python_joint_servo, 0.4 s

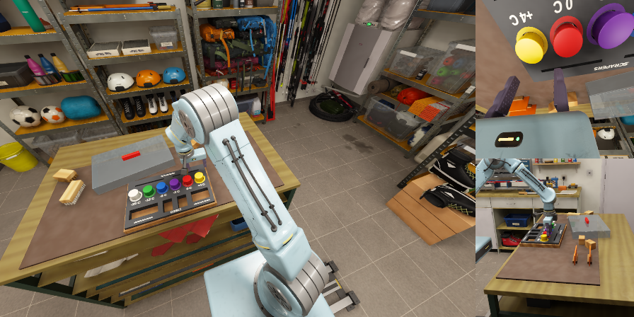R joints -22 39 -4 96 -10 51 2, 574 176 90, 1 0 -100, 0 100 0, 60. Torso joints 582. Base. Camera 16 156 672, 66 -24 -71, -35 -94 0
arm.servo_j([-0.384, 0.682, -0.078, 1.678, -0.169, 0.899, 0.043])
arm.gripper.move(0.060)
torso.move(0.582)
base.move(0.000, 0.000, 0.000)

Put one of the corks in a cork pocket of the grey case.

arm.servo_j([-0.378, 0.860, -0.091, 1.284, -0.235, 1.090, -0.004])
arm.gripper.move(0.072)
